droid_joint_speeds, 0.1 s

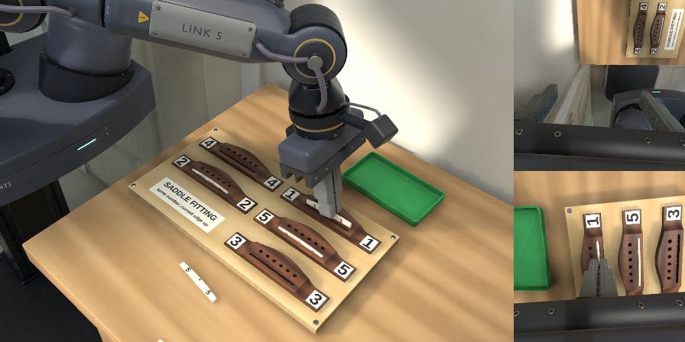R joints -43 78 -8 38 -16 67 41, 573 200 866, 22 2 -98, 8 -100 0, 2. L joints -1 -10 1 95 -20 96 0, 314 317 1130, 0 0 -100, 0 -100 0, 110. Torso joints 460. Camera 847 -191 1383, -52 49 -70, 69 72 0

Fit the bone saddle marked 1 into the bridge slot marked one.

[0.00, 0.02, 0.00, 0.02, 0.00, -0.04, 0.01, 1.00, 0.00, 0.00, 0.00, 0.00, 0.00, 0.00, 0.00, 0.00, 0.000]
